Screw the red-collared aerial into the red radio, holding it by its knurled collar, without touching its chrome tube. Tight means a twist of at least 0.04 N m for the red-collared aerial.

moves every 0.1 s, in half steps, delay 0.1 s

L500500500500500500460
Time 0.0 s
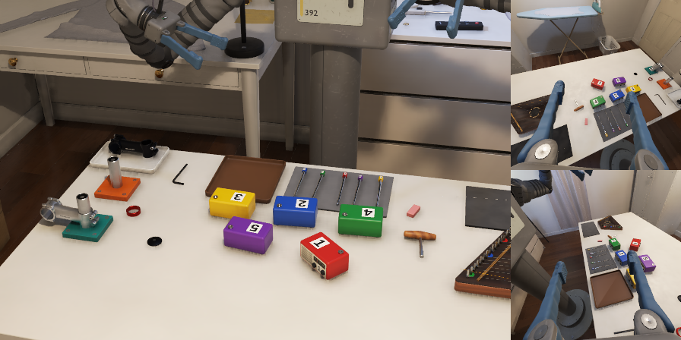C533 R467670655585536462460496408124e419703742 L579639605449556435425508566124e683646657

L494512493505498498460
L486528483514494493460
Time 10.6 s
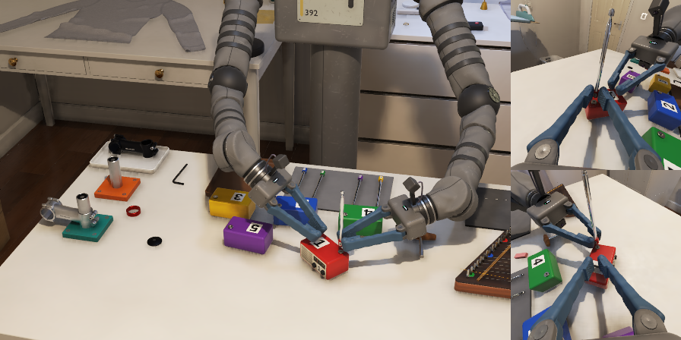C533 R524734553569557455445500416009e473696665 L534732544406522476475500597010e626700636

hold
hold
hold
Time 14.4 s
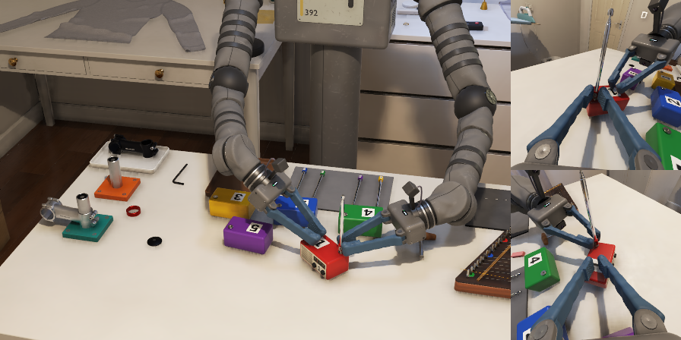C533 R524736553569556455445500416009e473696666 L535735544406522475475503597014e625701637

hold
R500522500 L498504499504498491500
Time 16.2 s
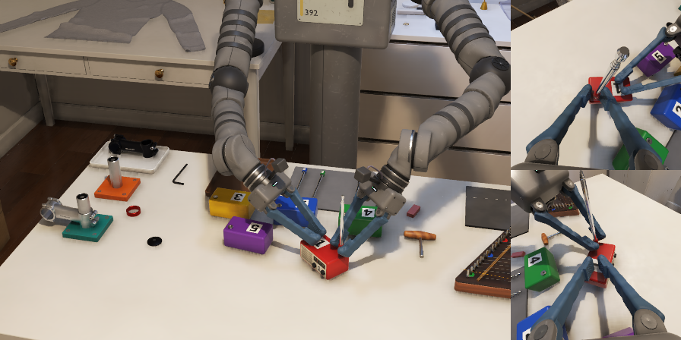C533 R524736553569556455445500416009e473696666 L534736544441577475462500592018e627677622

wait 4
L507500508500500500497
L513500515
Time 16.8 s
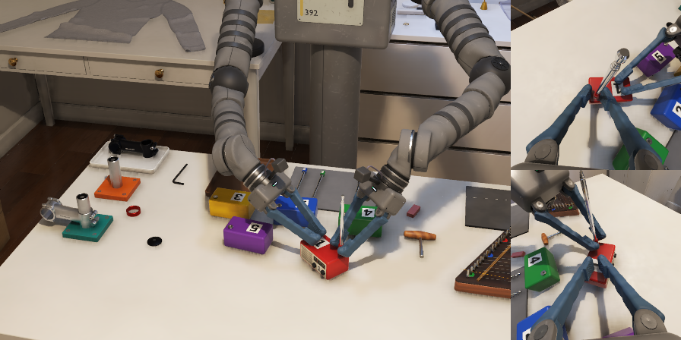C533 R524736553569556455445500416009e473696666 L534736544441577475462500592018e627677622

L496500509
L475502493
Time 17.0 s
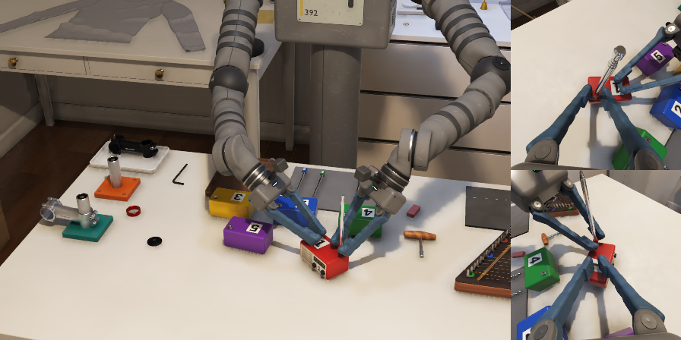C533 R524736553569556455445500416009e473696666 L535736545441577475462501592017e629677623

L469502481
L481502478
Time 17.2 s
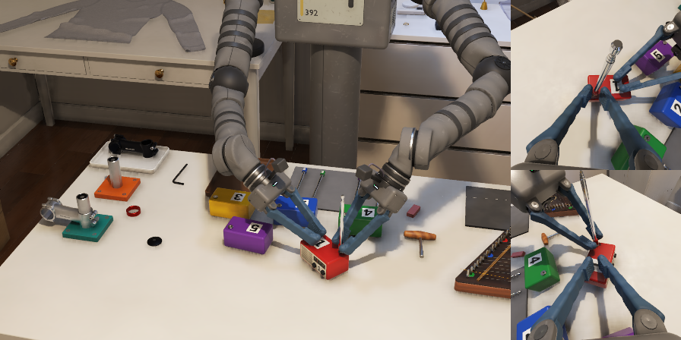C533 R524736553569556455445500416009e473696666 L533736544441577475461501592015e627677622

L514502489502500501500
L539502502
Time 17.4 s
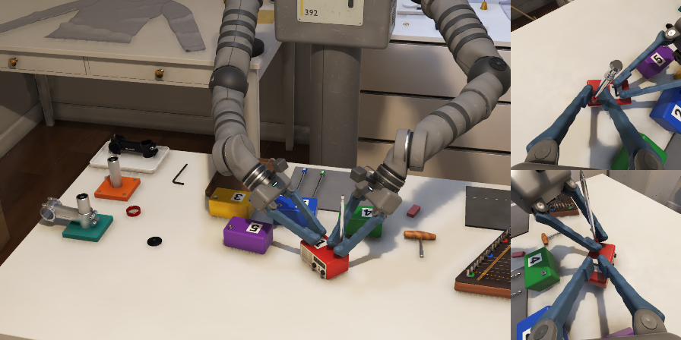C533 R524736553569556455445500416009e473696666 L531736544441577475462500592015e625676621

L536502517
L520502518
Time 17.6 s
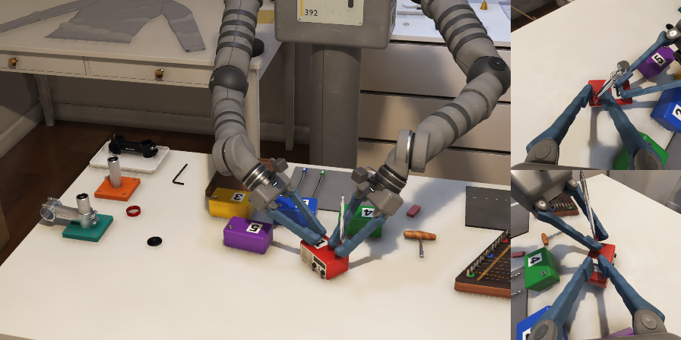C533 R524736553569556455445500416009e473696666 L534736544440577476462500592015e628677622

L488502508
L463502494
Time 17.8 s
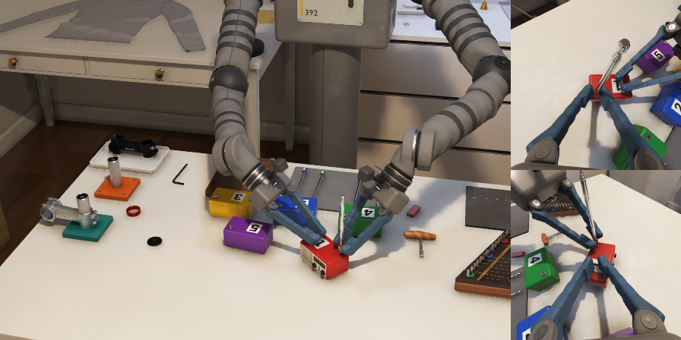C533 R524736553569556455445500416009e473696666 L536736545441577475461500592015e630677623

L465502481
L480502477
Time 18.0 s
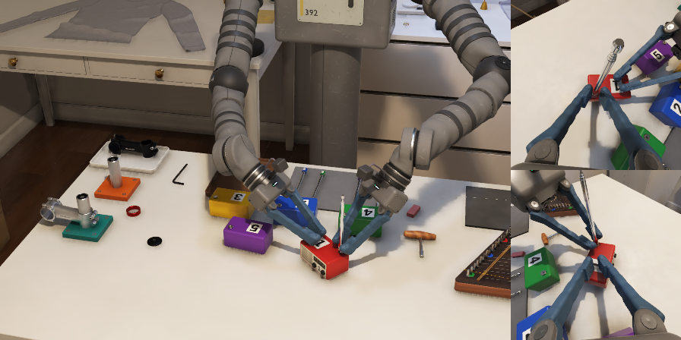C533 R524736553569556455445500416009e473696666 L533736545441577475461500592015e627677622

L512502488
L539502502
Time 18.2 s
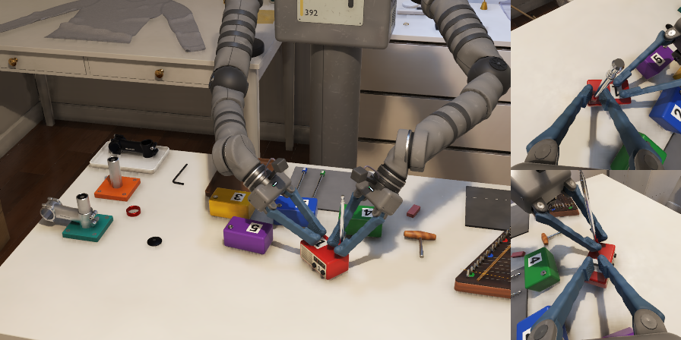C533 R524736553569556455445500416009e473696666 L531736544441577475461500592015e625676621

L536502517
L522502519
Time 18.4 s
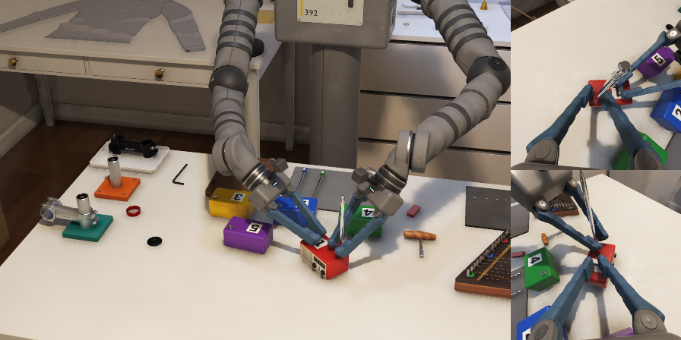C533 R524736553569556455445500416009e473696666 L533736543440577476462500592015e626676621

L488500508
L461502493
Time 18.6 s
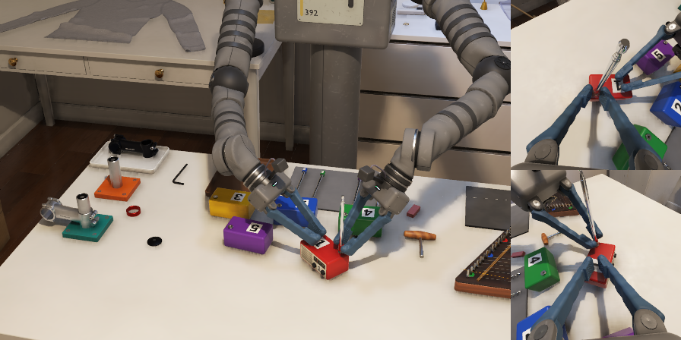C533 R524736553569556455445500416009e473696666 L536736545441577475461500592015e630677623

L463502481
L480502477
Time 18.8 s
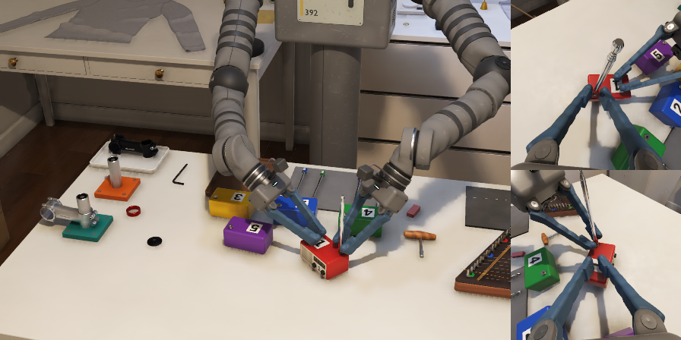C533 R524736553569556455445500416009e473696666 L534736545441577475461500592015e629677622

L514502489
L539502502
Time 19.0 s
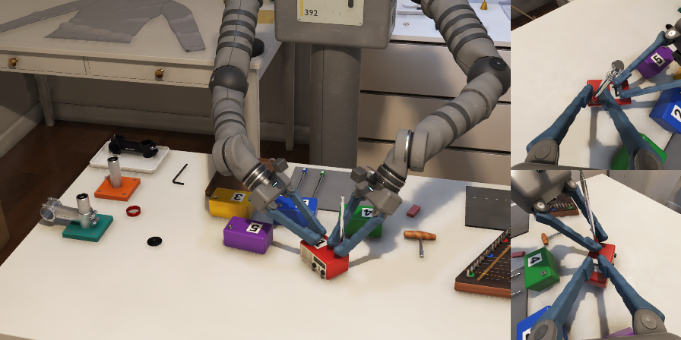C533 R524736553569556455445500416009e473696666 L531736543441577475461500592015e625676621

L536502517
L520502518
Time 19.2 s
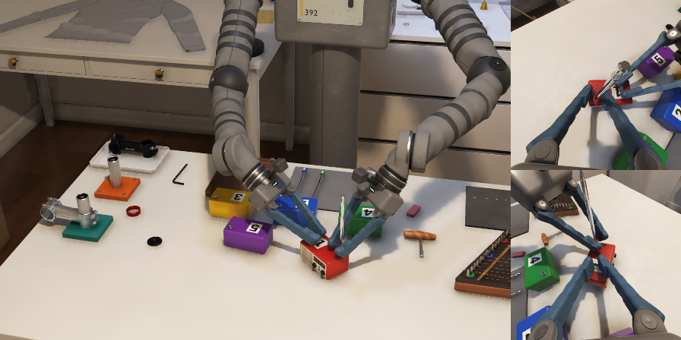C533 R524736553569556455445500416009e473696666 L534736544440577476462500592015e628676622

L488500508
L463502494
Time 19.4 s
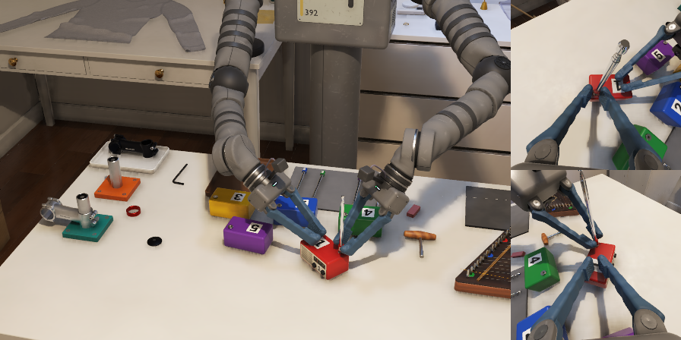C533 R524736553569556455445500416009e473696666 L536736545441577475461500592015e630677623

L465502481
L481502478
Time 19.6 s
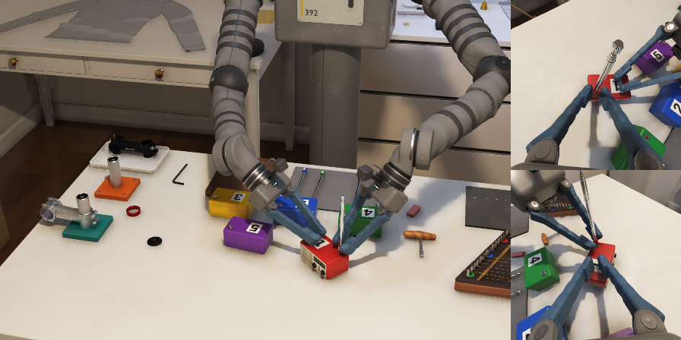C533 R524736553569556455445500416009e473696666 L533736545441577475461500592015e627676622

L512502488
L539502502
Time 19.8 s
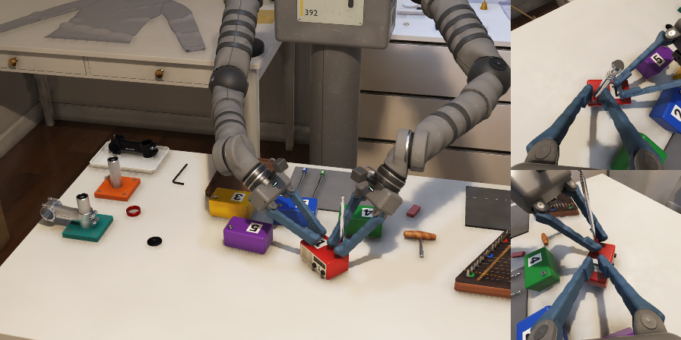C533 R524736553569556455445500416009e473696666 L531736543441577475461500592015e625676621

L536502517
L522502519
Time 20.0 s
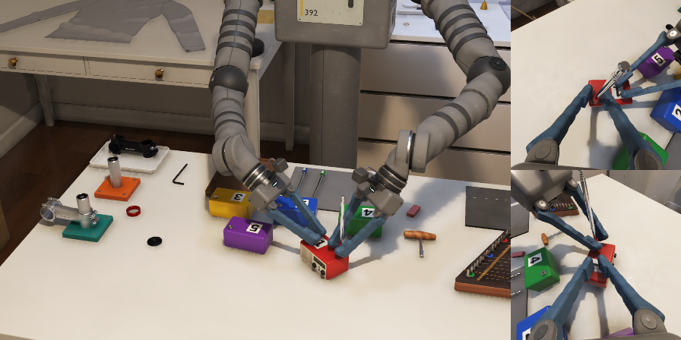C533 R524736553569556455445500416009e473696666 L533736543440577476462500592015e626676621

L488500508
L461502493
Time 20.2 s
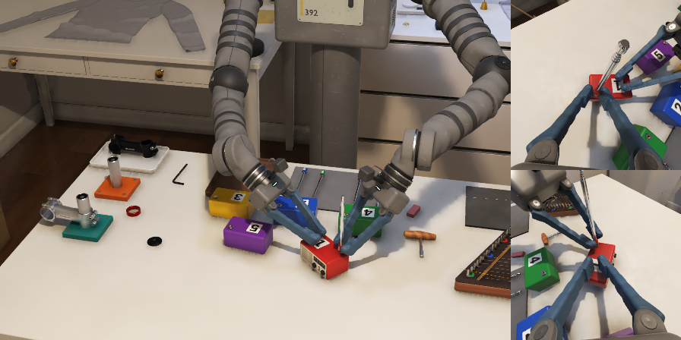C533 R524736553569556455445500416009e473696666 L536736545441576475461500592015e630676623

L463502481
L480502477
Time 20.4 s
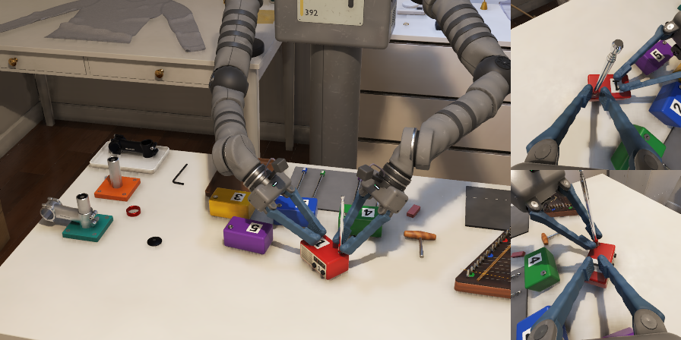C533 R524736553569556455445500416009e473696666 L533736545441576475461500592015e627676622

L514502489
L537502502
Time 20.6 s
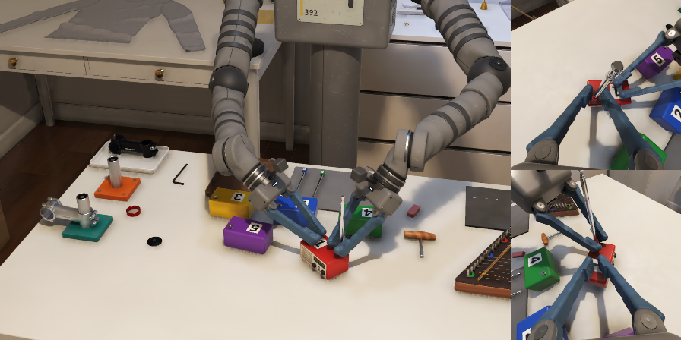C533 R524736553569556455445500416009e473696666 L531736543441577475461500592015e625676621

L527502508
L507502503
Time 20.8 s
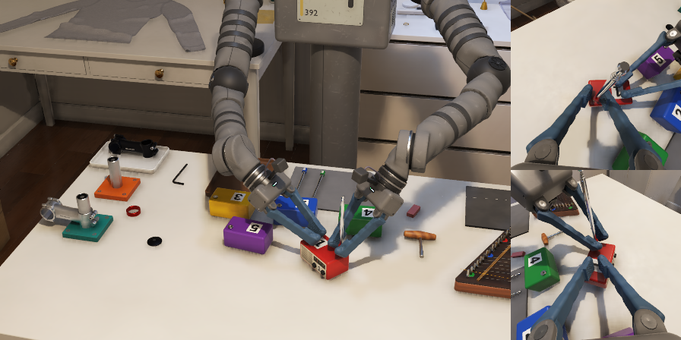C533 R524736553569556455445500416009e473696666 L533736543440577476462500592015e626676621

L492502498
hold
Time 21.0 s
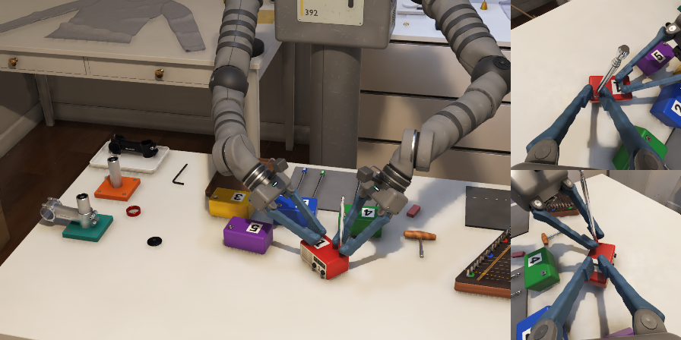C533 R524736553569556455445500416009e473696666 L534736544441577475461500592015e628676622

hold
hold
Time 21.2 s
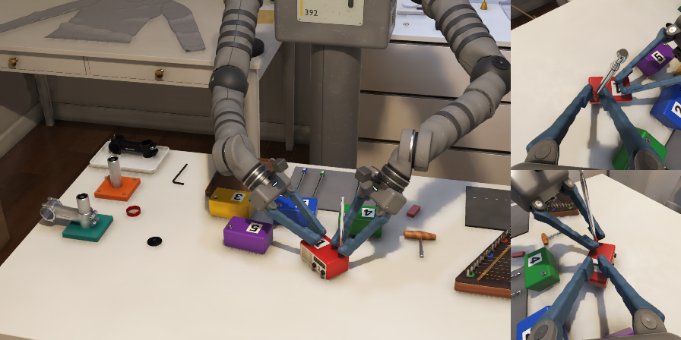C533 R524736553569556455445500416009e473696666 L534736544441577475461500592015e627676622

hold
L509500509
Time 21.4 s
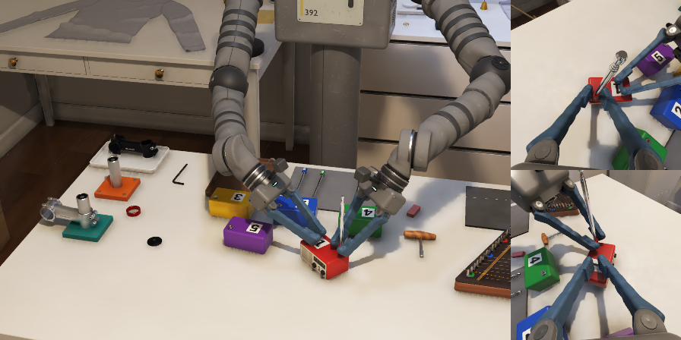C533 R524736553569556455445500416009e473696666 L533736544441577475461500592015e627676622

L513500515
L497502507
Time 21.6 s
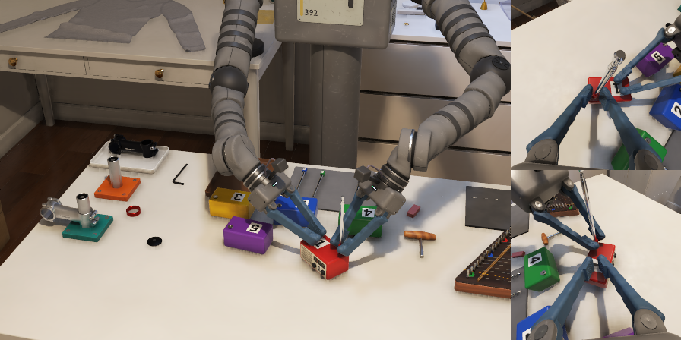C533 R524736553569556455445500416009e473696666 L534736545441577475461500592015e629676622

L475502493
L469502481
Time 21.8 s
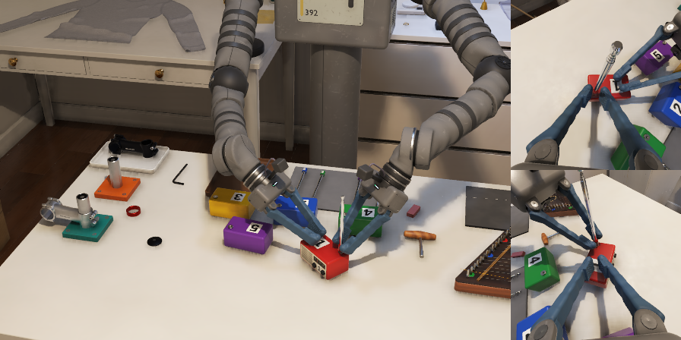C533 R524736553569556455445500416009e473696666 L534736545441577475461500592015e629676622

L481502478
L511502490
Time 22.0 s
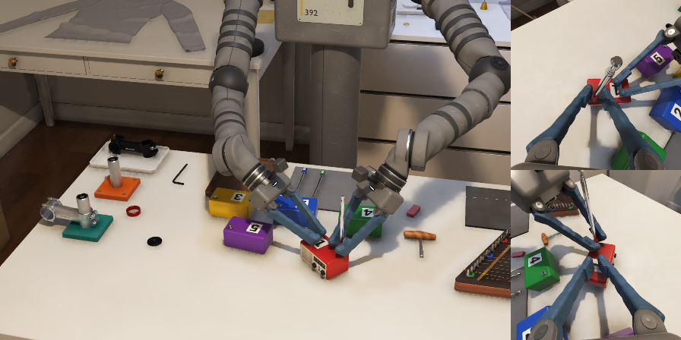C533 R524736553569556455445500416009e473696666 L531736543441577475461500592015e625676621

L538502504
L536502517
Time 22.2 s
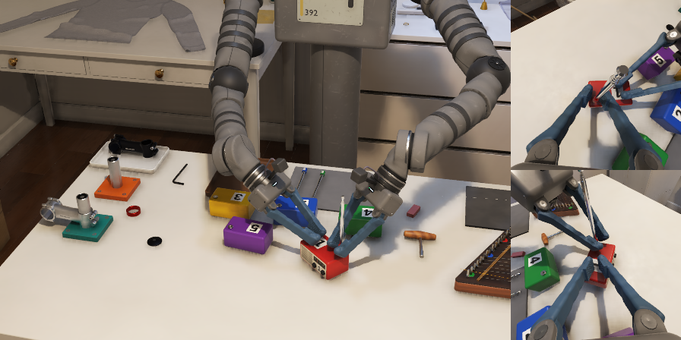C533 R524736553569556455445500416009e473696666 L532736543441577476462500592015e625676621

L519502520
L488502508
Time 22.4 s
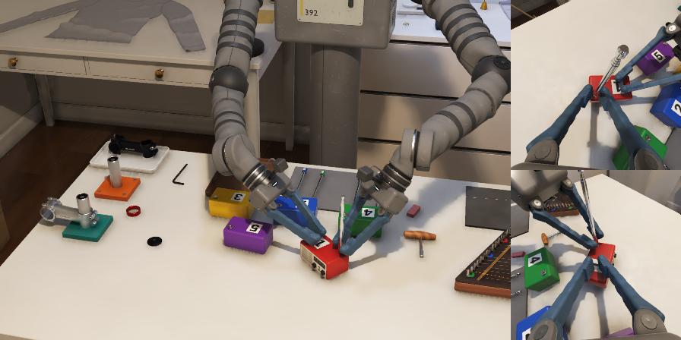C533 R524736553569556455445500416009e473696666 L536736545441577475461500592015e630676623

L461502493
L464502479
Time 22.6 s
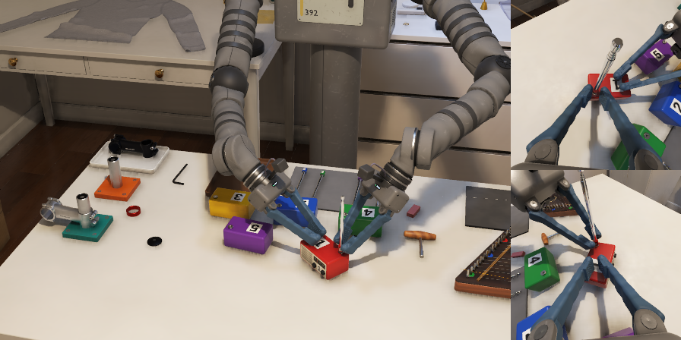C533 R524736553569556455445500416009e473696666 L534736545441576475461500592015e629676622

L480502477
L511502490
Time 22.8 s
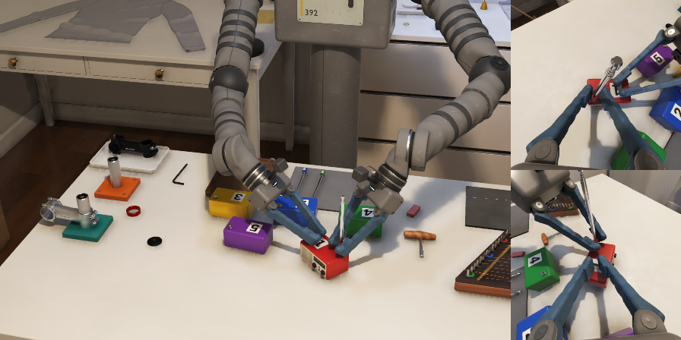C533 R524736553569556455445500416009e473696666 L531736543441577475461500592015e625676621

L538502504
L535502519
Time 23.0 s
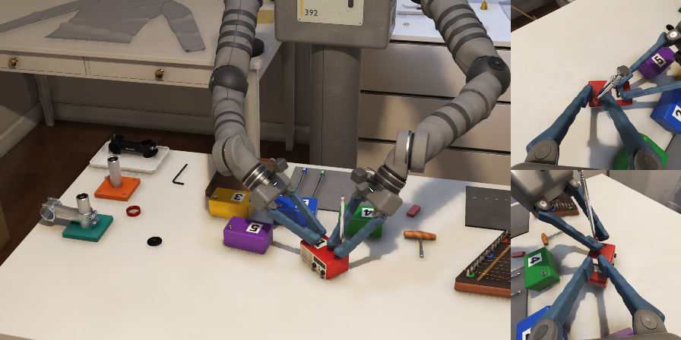C533 R524736553569556455445500416009e473696666 L533736543440577476462500592015e626676621

L521502521
L488502508
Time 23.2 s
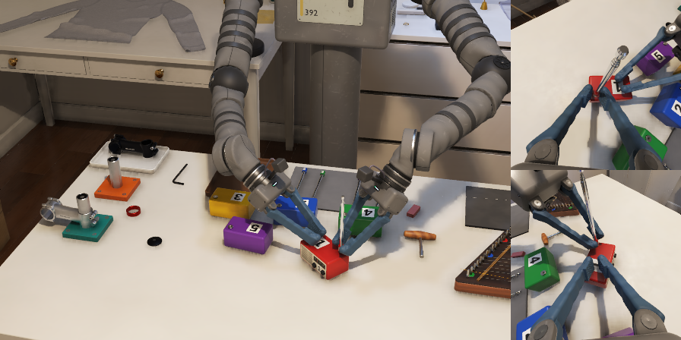C533 R524736553569556455445500416009e473696666 L536736545441577475461500592015e630676623

L461502493
L464502479
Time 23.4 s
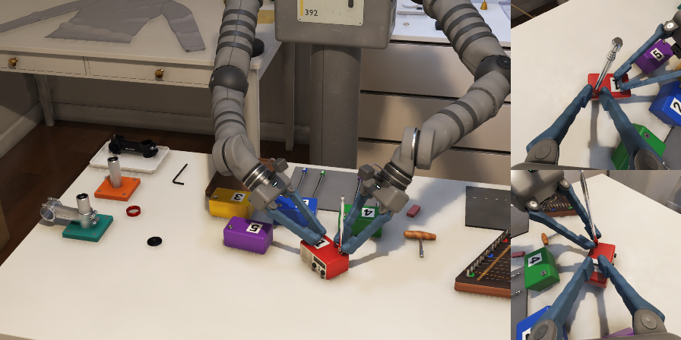C533 R524736553569556455445500416009e473696666 L534736545441576475461500592015e629676622

L480502477
L511502490
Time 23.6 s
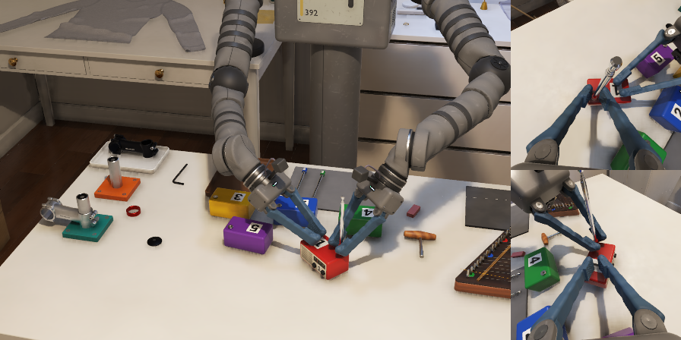C533 R524736553569556455445500416009e473696666 L531736543441577475461500592015e625676621

L538502504
L535502519
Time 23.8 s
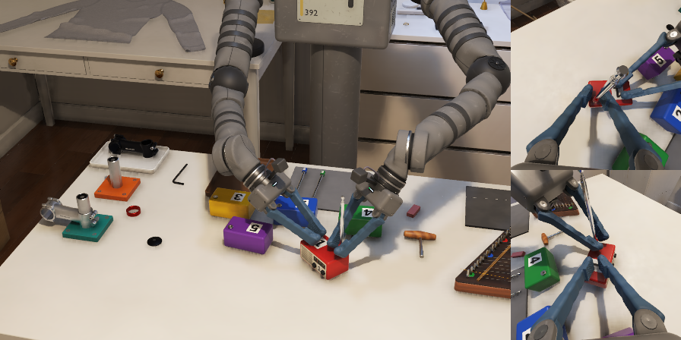C533 R524736553569556455445500416009e473696666 L532736543441577476462500592015e625676621

L519502520
L488502508
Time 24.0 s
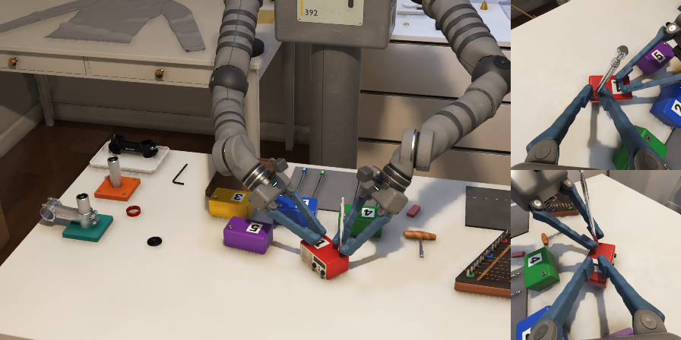C533 R524736553569556455445500416009e473696666 L535736545441577475461500592015e629676622

L461502493
L464502479
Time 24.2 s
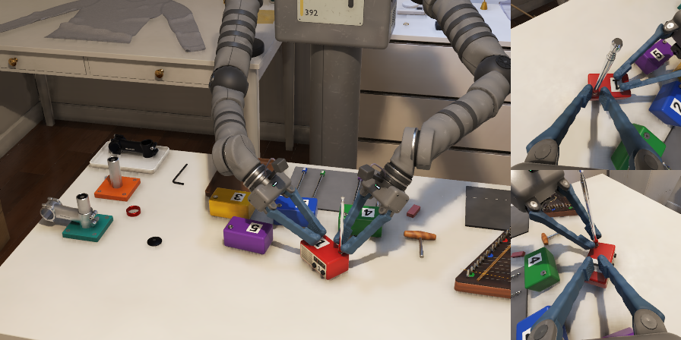C533 R524736553569556455445500416009e473696666 L534736545441577475461500592015e629676622

L480502477
L511502490
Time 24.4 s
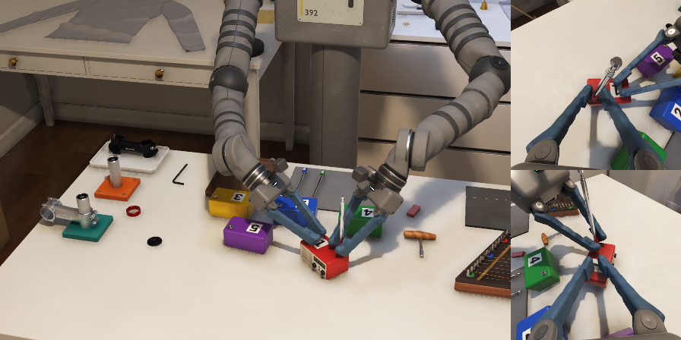C533 R524736553569556455445500416009e473696666 L531736543441577475461500592015e625676621

L538502504
L535502519
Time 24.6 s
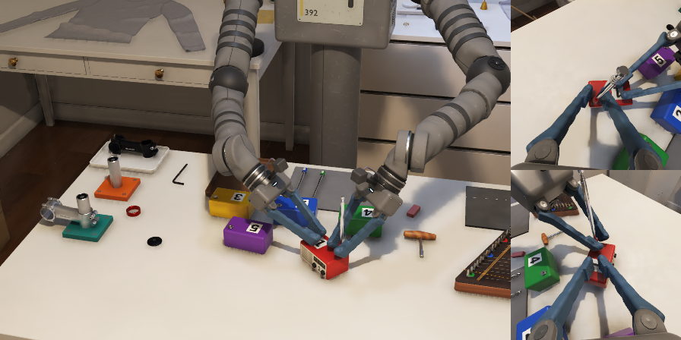C533 R524736553569556455445500416009e473696666 L533736543441577476462500592015e626676621

L519502520
L488500508
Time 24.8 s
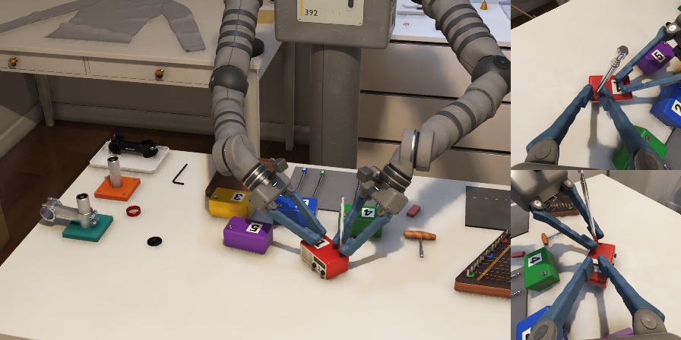C533 R524736553569556455445500416009e473696666 L536736545441577475461500592015e630676623

L461500493
L465502480
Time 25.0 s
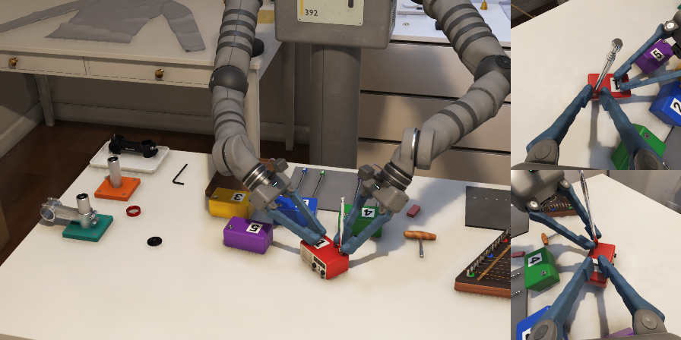C533 R524736553569556455445500416009e473696666 L535736545441577475461500592015e630676623

L480502477
L511502490
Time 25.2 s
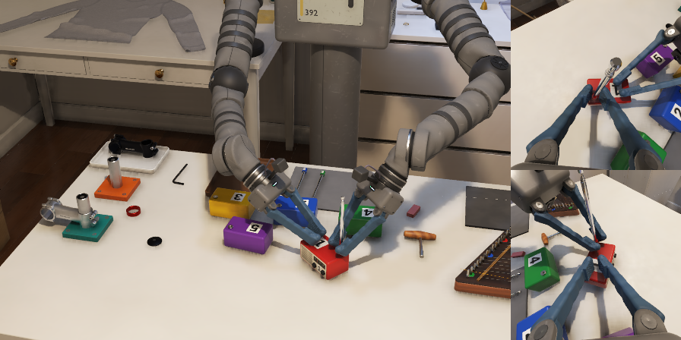C533 R524736553569556455445500416009e473696666 L532736544441577475461500592015e627676622

L538502504
L536502517
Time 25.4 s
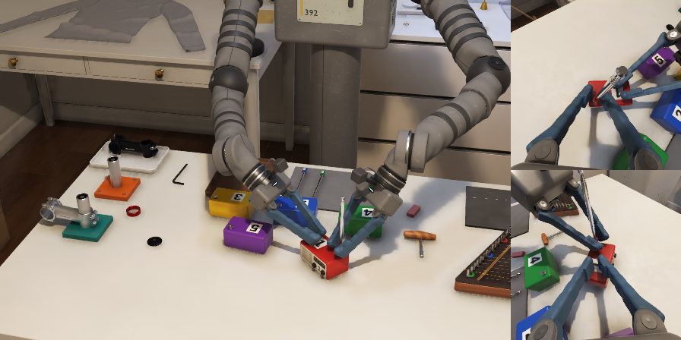C533 R524736553569556455445500416009e473696666 L533736543440577476462500592015e626676621

L519502520
L488502508
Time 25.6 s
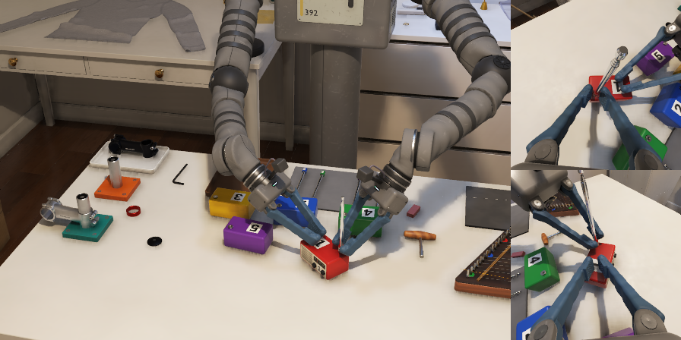C533 R524736553569556455445500416009e473696666 L536736545441576475461500592015e630676622

L461500493
L465502480
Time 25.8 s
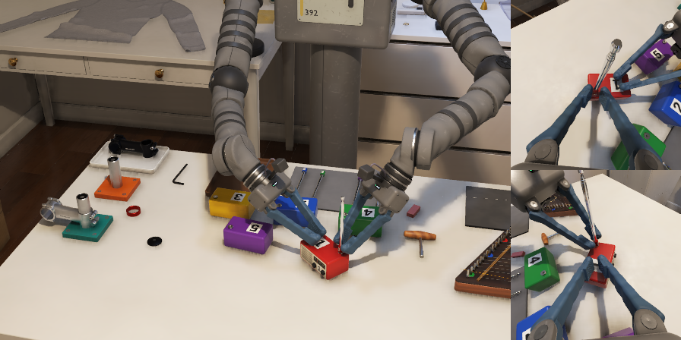C533 R524736553569556455445500416009e473696666 L535736545441576475461500592015e630676623

L480502477
L513502491
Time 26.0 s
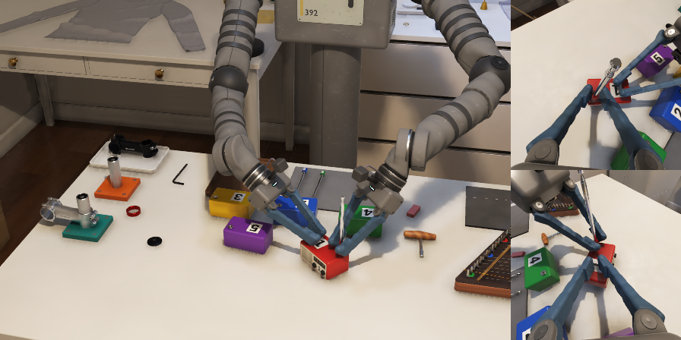C533 R524736553569556455445500416009e473696666 L531736544441577475461500592015e625676621

L538502504
L536502517
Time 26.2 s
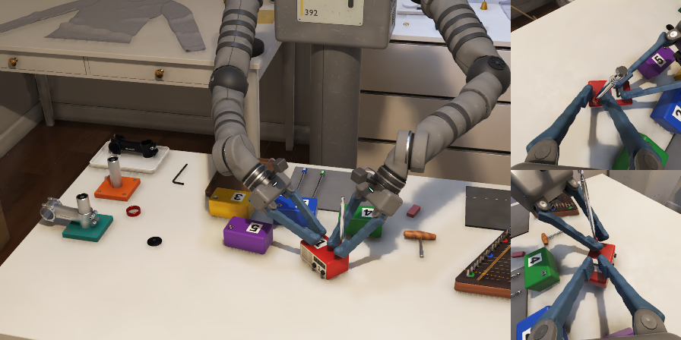C533 R524736553569556455445500416009e473696666 L533736543440577476462500592015e627676621

L519502520
L488502508
